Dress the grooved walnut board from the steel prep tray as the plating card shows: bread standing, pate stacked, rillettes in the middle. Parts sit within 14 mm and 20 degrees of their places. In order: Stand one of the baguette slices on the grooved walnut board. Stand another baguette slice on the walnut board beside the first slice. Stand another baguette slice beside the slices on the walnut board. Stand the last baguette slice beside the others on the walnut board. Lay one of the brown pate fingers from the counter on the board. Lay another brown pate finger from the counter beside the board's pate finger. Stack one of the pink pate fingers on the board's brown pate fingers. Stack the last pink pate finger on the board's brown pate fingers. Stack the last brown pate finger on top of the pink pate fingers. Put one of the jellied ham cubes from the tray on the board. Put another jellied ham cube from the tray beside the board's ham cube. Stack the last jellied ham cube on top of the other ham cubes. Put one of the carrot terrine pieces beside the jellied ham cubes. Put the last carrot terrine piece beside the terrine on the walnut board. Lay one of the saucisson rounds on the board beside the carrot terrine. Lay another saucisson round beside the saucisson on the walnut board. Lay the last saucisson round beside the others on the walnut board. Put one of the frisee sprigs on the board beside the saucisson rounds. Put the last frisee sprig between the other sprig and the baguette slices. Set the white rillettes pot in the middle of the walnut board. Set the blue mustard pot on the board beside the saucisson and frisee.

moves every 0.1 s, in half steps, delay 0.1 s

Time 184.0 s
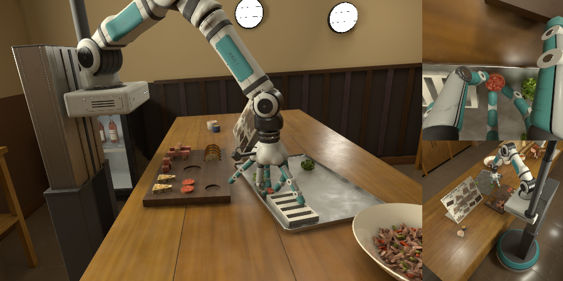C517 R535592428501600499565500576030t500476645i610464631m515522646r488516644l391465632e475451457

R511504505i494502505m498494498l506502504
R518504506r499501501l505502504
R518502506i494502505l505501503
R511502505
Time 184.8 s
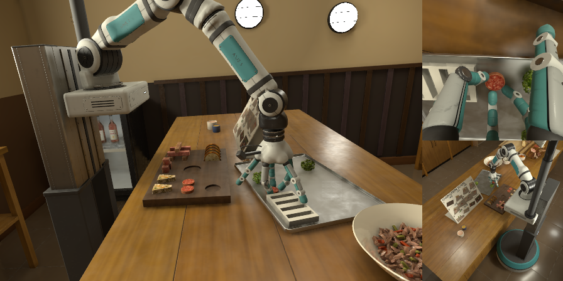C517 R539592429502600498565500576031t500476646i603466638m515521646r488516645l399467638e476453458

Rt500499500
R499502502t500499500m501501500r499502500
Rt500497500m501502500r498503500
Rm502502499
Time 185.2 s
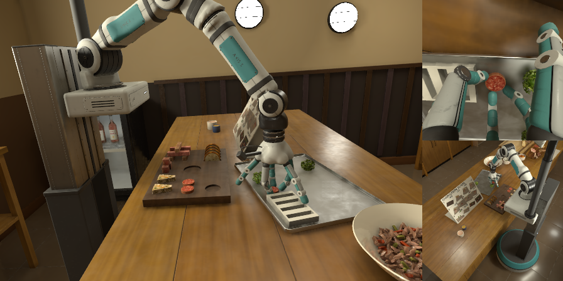C517 R539592429502600498565500576034t500474646i605466636m516523647r487517645l397466637e476453458

Rm502502499l501501501
Rt500500499m501501500
Rt500501500m499499500
hold
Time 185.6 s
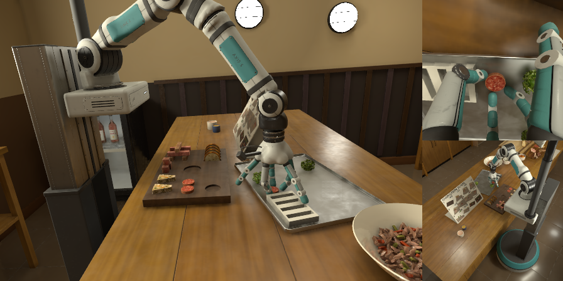C517 R539593429502600498565500576039t500472645i605466636m517524646r486520645l397466637e476453458

Rm499499500l502502501
hold
Rl502502501
R495500504
R491500506
R490500507t500501501i508498493m499498501r500500502l491497493
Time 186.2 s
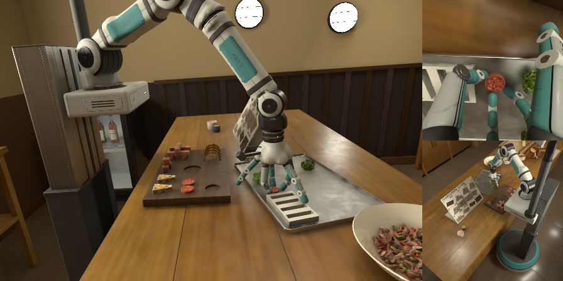C517 R539593429502600498565500576038t500473646i605466636m517524646r486520645l397467636e476453458

R492500504t500503501m498497501r501499502l491496493
Rr501498501
Rm498496500r502497500
R498500499t500502499m500498499r501498499
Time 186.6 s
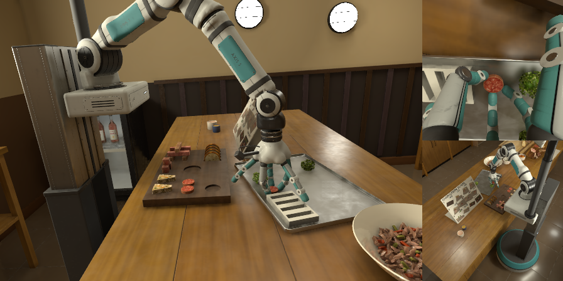C517 R538592430502600499564500576035t500474647i612464629m515522647r486519647l388463630e476452458

Rt500506497i498501502m498496498r503496497l502501502
Rt500509496i495501504m497494497r505494496l506502505
Rt500509496i494502505m496494497
Ri494502505l506502505
Ri494502505r504494497l506502505
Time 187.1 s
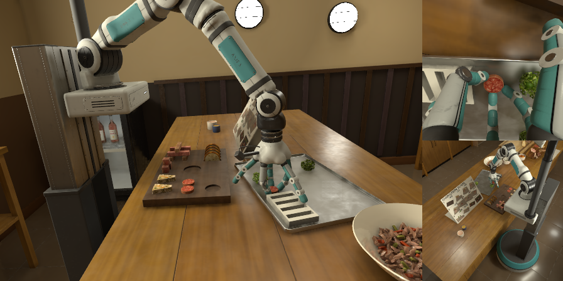C517 R538593430502600499564500576033t500475646i608465633m515521646r487519646l393465634e476452458

Ri494502505l506502505
Ri494502504l506502504
Ri494502504l506502504
Ri493502504m495494497l506502504
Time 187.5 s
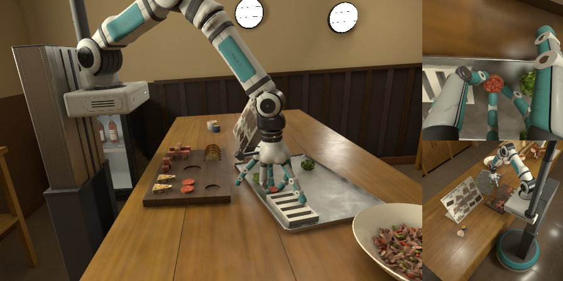C517 R538593430502600498565500576033t500475646i601467639m515521646r487519646l396466637e476452458

Ri493502504l506502504
R497490500i493502504
R496472502i494502503l506502504
R482452504503506500500l507502504
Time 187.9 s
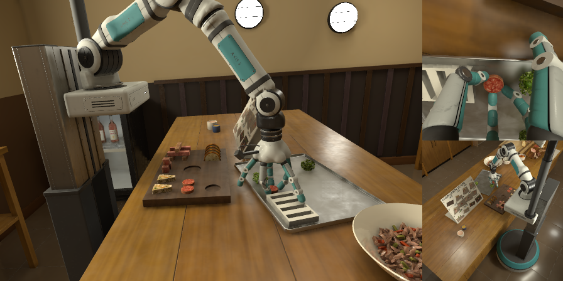C517 R538591430502600498564500576033t500475646i593470643m515521646r486519646l400468639e476452458

R456440513503518500500l507502504
R432444520502528501500i498501501l507502504
R414460528502534501500l506502503
R405476531502538501500
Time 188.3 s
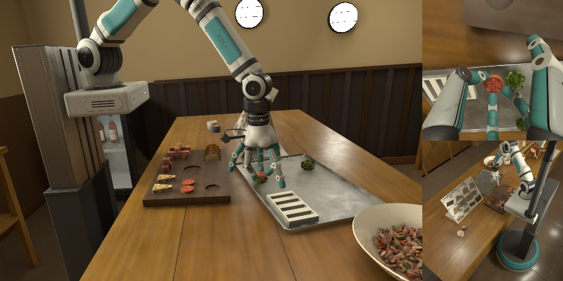C517 R527580433502600499575499566033t500475646i590471645m514521646r486519646l408470644e469439461

R402486531502540501500
R402494531502540501500
R402498531502538501500
R405500531503538502500
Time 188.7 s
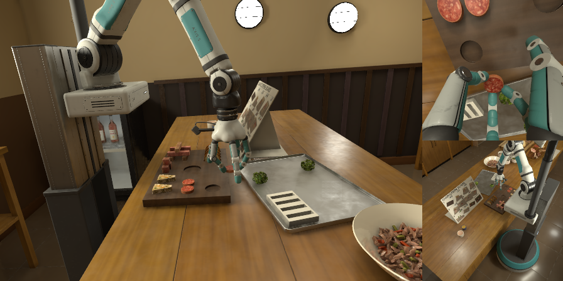C517 R505578440502600499592499540033t500475646i589471645m514521646r486519646l411471645e459428463

R409502529503536502500
R414504525500534503500
R419506524500532503500
R429512524502528501500
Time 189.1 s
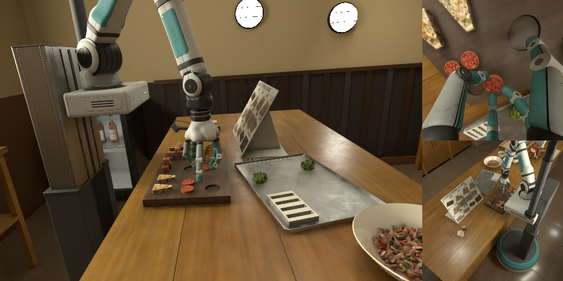C517 R486578446501600500599499514033t500475646i589471645m514521646r486519646l411471645e452422465

R439520520502524501500
R456528513500516500500t500504499m498497499r502497499
R479534505500508500500t500499500m500499500r500499500
R494528501m500501500r500501500
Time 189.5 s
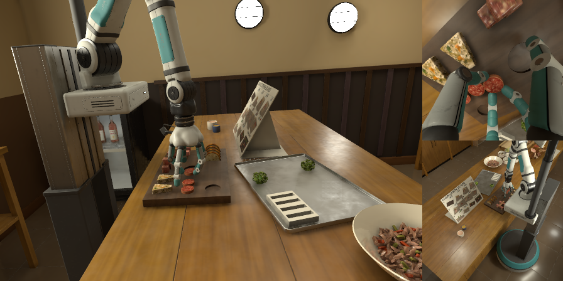C517 R475584450501600500600499498034t500475647i589471645m515522646r486519646l411471645e451422463

R498516499m500501500r500501500
Rt500500499m501501500r499501500
Rt500499500m501501500r499501500
Rt500496500m502503500r497503500
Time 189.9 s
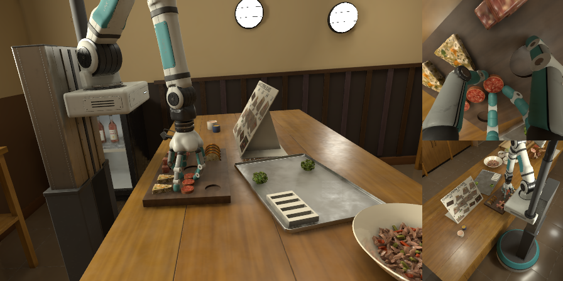C517 R475587450500600500600500497037t500473646i589471645m516523647r485520647l411471645e454425461

Rr497504500
Rm501501500r498503500
R500490500r500501500
R500474500
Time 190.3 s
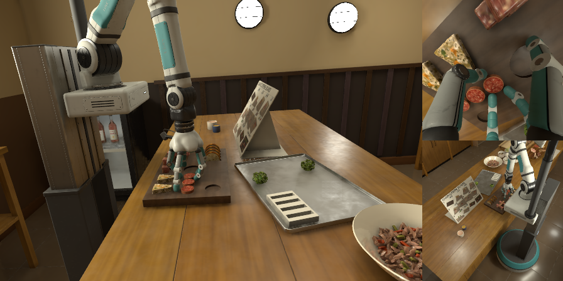C517 R475587450500600500600500498043t500470646i589471645m517525647r483523646l411471645e454425461

R510456500500502500500i511496494r499502500l489497494
R530442499500508500500t500499500i516495491m501500500l487496492
R554444497500516500500t500498500i516495490m502501500r498503500l487496492
R575460494499522502500i513496490l488496492
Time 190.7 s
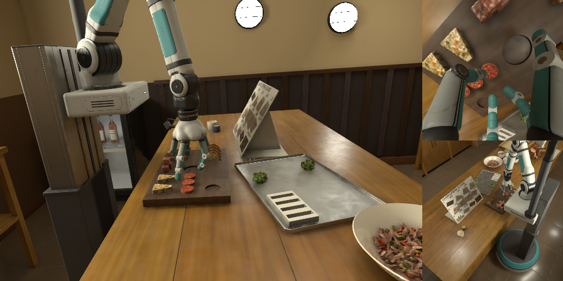C517 R480577450501600500600499493045t500469646i600467639m518525647r482525646l401468639e449419466

R588476494500524500500t500498500i509497493m502502500r498502500l491497493
R593486493500526500500i506498495l492497494
R592492491500526500500t500498500i503499497m501502500r498502500
R591498493500526500500r499501500
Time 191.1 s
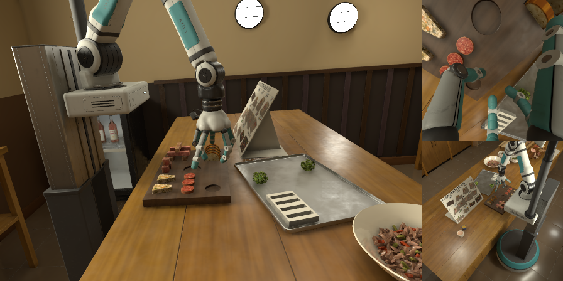C517 R499572449500600500597500474050t500467646i612464630m520526647r480527646l390464631e452420469

R588500494501524498500t500498500i502499498m501502500r499502500
R585502494501524498500i502499498l499500499
R579506492500522500500t500498500m501502500
R573510493500520500500i504499496r499501500
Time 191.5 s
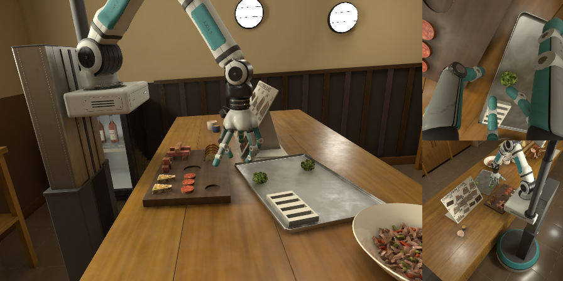C517 R519572447499600500590501456054t500465646i609464632m521528647r479529646l388463630e461427469

R560512496500518497500i504499496
R538516498500512497500
R520514499i503499497
R507506500500502500500
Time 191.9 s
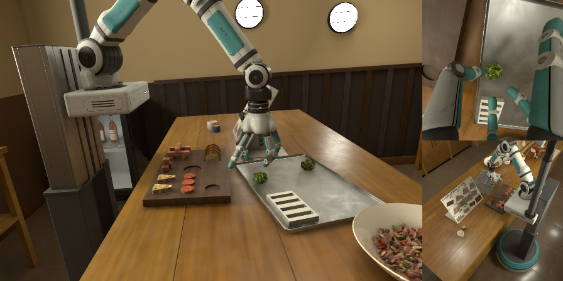C517 R531576446499600500585501447056t500464646i610465632m521529647r479529647l387464629e469436468

hold
hold
R494516501500500497500
R490534503
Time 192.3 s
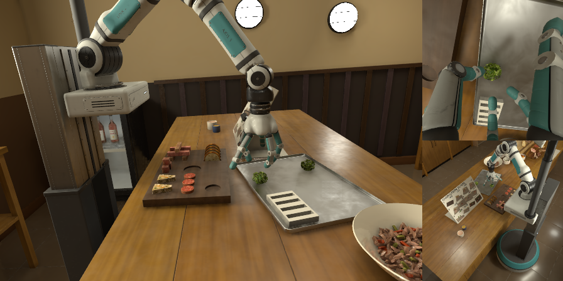C517 R532577446499600500584500446056t500464646i610465632m521529647r479529647l387464629e469436468

R490548503
R493550503501502498500
R494546501
R497534500t500501500m499498500r501499500
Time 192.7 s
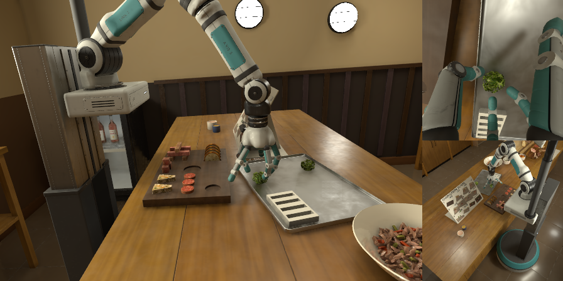C517 R530587447500600500584500445056t500464646i610465632m521529647r479529647l387464629e473441467

R497518500t500505500m497496500r503496500
R498506499t500508500m495493500r505493500
Rt500510500m494491500r506491500
Rt500501499m499498499r501499499
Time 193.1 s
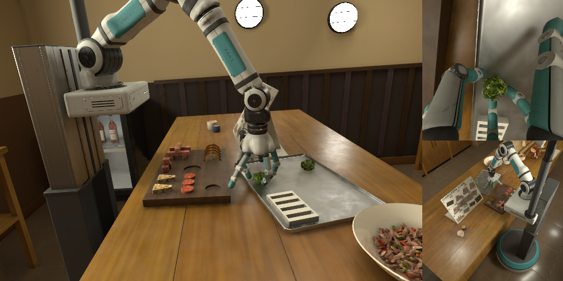C517 R530591447500600500584500445045t500470646i610465632m518525647r482525647l387464629e475445466

Rt500505498i501499499m497496498r503496498l503501503
Rt500499500i503499497m498498500r502498500l499500500
Rt500498501m498497501
Rt500499500m500501500r500501500l499500499
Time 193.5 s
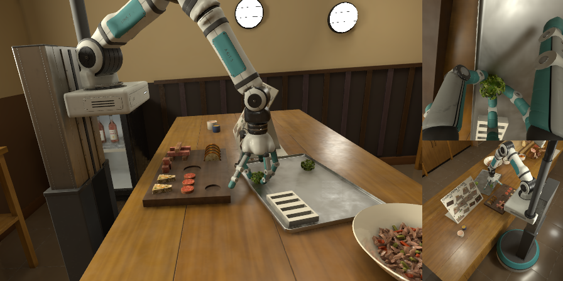C517 R530591447501600500584500445038t500472646i610464632m515521646r484522646l387464629e475445466

R497496500t500504498i500500499m499498498r501498498l502500502
R497480500t500506498i496501503m498497498r502497498l505501504
R492462501500498500500i494502505m498497498l507502506
R470448504500490500500t500505499i495502504l506502505
